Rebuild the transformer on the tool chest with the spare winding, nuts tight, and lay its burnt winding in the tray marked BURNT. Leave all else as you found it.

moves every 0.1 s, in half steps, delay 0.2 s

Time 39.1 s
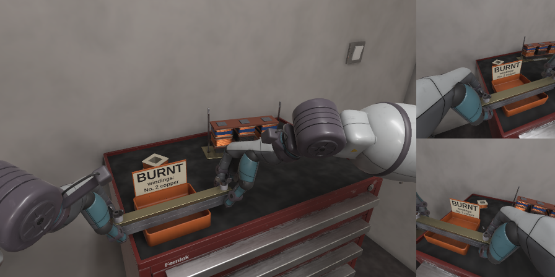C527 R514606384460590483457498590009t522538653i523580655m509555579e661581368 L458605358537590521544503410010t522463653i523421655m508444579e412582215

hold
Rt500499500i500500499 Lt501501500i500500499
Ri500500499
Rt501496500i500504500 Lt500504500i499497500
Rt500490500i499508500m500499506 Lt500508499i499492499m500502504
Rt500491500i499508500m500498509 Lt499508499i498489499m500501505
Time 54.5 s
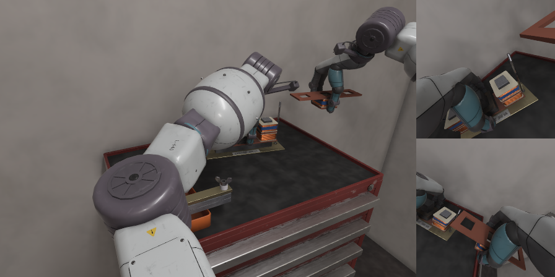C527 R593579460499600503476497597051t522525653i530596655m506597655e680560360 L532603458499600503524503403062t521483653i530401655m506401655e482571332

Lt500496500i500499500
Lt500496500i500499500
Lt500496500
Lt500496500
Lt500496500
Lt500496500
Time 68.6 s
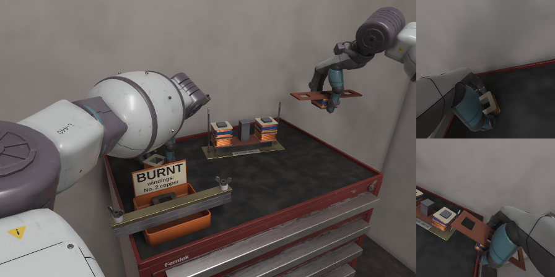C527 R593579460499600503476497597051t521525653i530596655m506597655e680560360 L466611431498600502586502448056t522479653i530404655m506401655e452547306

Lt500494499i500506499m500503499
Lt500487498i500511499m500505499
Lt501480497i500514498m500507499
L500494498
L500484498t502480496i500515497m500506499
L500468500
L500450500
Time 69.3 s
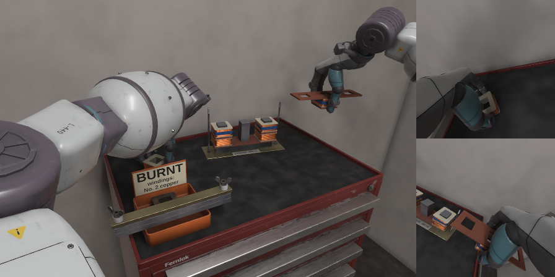C527 R593579460499600503476497597051t521525653i530596655m506597655e680560360 L466611431498600501586502448051t521477653i530406655m506405654e452546306

L500436498e509474498
L500430498e511468497
L500430498e511470497
L500432500e513472499
L500432500e514474501
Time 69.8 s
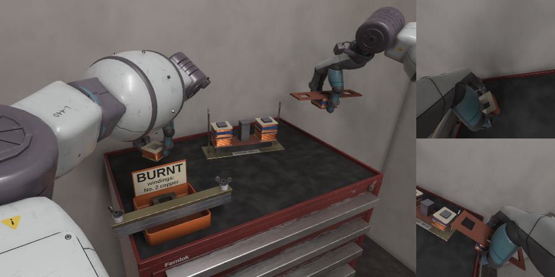C527 R593579460499600503476497597051t521525653i530596655m506597655e680560360 L466597431498600502586502448051t521477653i530406654m506405654e454540305

L500432500e515474499
L504430499e515476499
L512428503500504502500e520474503
L528432511500510502500e527474509
L551442519500518500500e531478516
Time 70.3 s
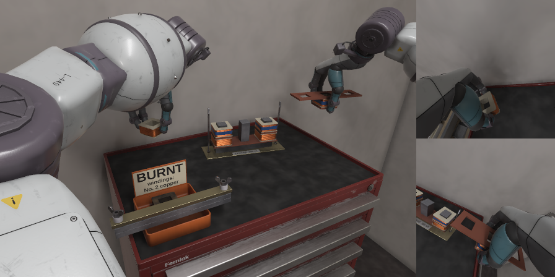C527 R593579460499600503476497597051t521525653i530596655m506597655e680560360 L467579431498600501585502448051t521477653i530406654m506405654e458533305

L573456528500524500500e535484519
L588478536502528500500e535494525
L596492538502532500500e536500529
L598498538500534500500e538504530
L598496538500534500500e541506533
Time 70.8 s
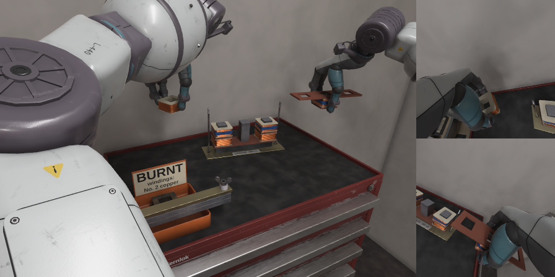C527 R593579460499600503476497597051t521525653i530596655m506597655e680560360 L487568440498600502570502429051t521477653i530406654m506405654e468530311

L598496538502534500500e541508533
L600498539502534499500e543512533
L597496540502532499500t503480497e549512535
L594504537502532499500e549514537
L590514534502530499500e544518531
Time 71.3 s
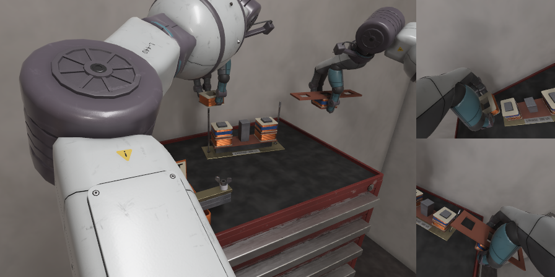C527 R593579460499600503476497597051t521525653i530596655m506597655e680560360 L512567450499600502547502412051t521477653i530406654m506405654e481532320

L573532528502526500500e532526528
L553550521500518500500e519534523
L530560511500510498500e501530513
L513560505e488528505
L502540500502502499500e485516501
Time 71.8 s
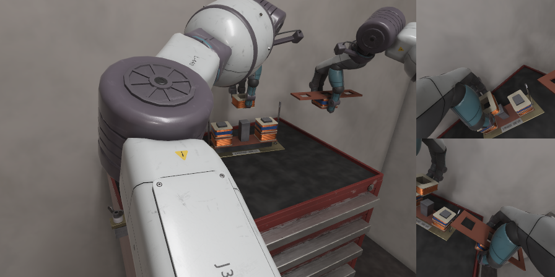C527 R593579460499600503476497597051t521525653i530596655m506597655e680560360 L532576458499600502526502403051t522477653i530406654m506405654e488539327

L499516498
L501500496500500500500
hold
hold
hold
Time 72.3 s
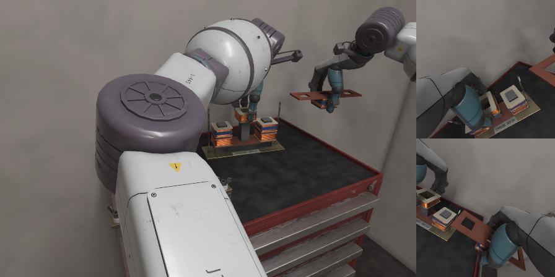C527 R593579460499600503476497597051t521525653i530596655m506597655e680560360 L533584458500600503524503403051t522477653i530407654m506405654e487542328

hold
L499496498
hold
hold
hold
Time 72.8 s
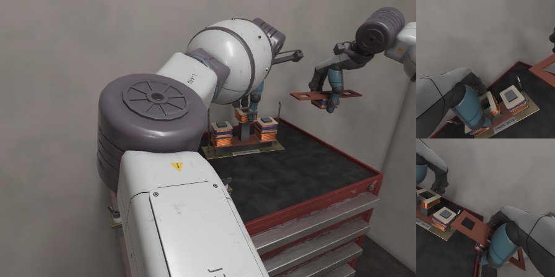C527 R593579460499600503476497597051t521525653i530596655m506597655e680560360 L533584458500600503524503403051t522477653i530406654m506405654e487542328

hold
L498500501
L497502505500500502500
L497506505
L500506502
L498508500
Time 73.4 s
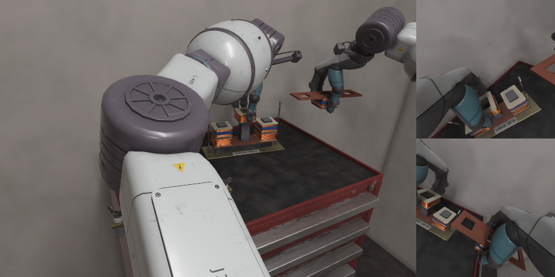C527 R593579460499600503476497597051t521525653i530596655m506597655e680560360 L532585459499600502524503403051t522477653i530406654m506405654e488542328

L499508498
L499508498
L500506500
L502504500
hold
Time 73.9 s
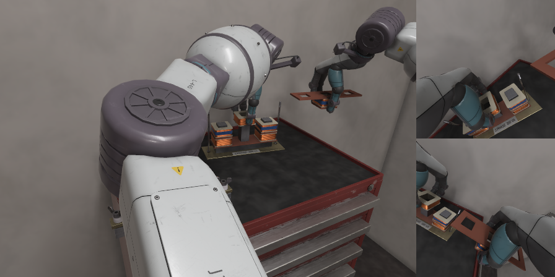C527 R593579460499600503476497597051t521525653i530596655m506597655e680560360 L532588459499600502524503403051t522477653i530407654m506405654e487544328

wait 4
L500496498
hold
hold
L501516496500498500500
L499536496
L499548498e493516504
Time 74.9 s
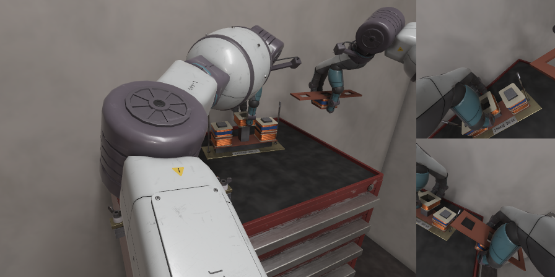C527 R593579460499600503476497597051t521525653i530596655m506597655e680560360 L532590459499600503525503403051t522477653i530406654m506405654e487544329

L500546498e492514500
L500536498e494512501
L500524498
L500518498t501480496i499515498m501506499
L500512498
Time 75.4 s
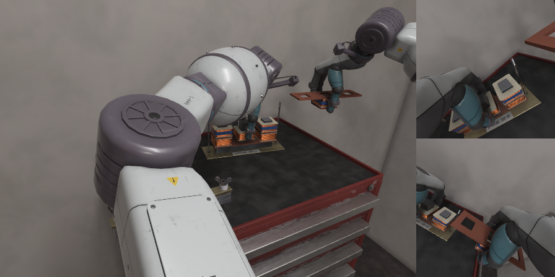C527 R593579460499600503476497597051t521525653i530596655m506597655e680560360 L532602459499600503525503403051t522477653i530406654m506405654e485549329

L500506498
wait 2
L499500498t500490499i500508499m500503499
Lt501500500i500501500m500501500
Lt500501500i500499500m500499500
hold
